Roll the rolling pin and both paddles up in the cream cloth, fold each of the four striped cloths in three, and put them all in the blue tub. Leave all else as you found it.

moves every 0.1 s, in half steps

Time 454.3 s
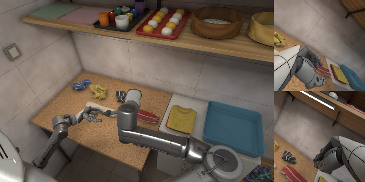C545 R486657391500589545521456587000t517543634i526553635m507553634r489545566e556637302 L434703407594530484483500401035t514475634i525424635m507424635r489457571e335735330

Ri501503500
Ri501503500
Ri501503500
Ri501504500 B502500500
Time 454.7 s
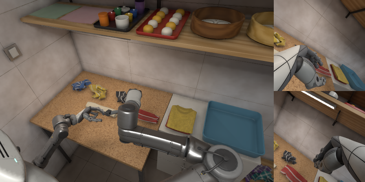C545 R486657392500590545521456587000t517543634i526553635m507553634r489545566e556637302 L434703407594530484483499401035t514475634i525424635m507424635r489457571e335735330

Ri501504500 B511500500
Ri501504500 B524500500
Ri501503500 B537500500
Ri501503500 B545500500
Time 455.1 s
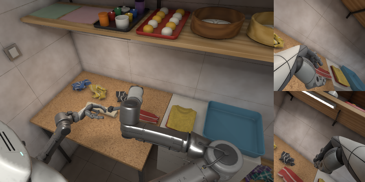C545 R489657399500589545521456587000t517543634i526553635m507553634r489545566e560637309 L437703414594530484483500401035t514475634i525424635m507424635r489457571e339735338

Ri501504500 B546499500
Ri501504500 B541499501
Ri501504500 B530500501
Ri501503500 B516500500
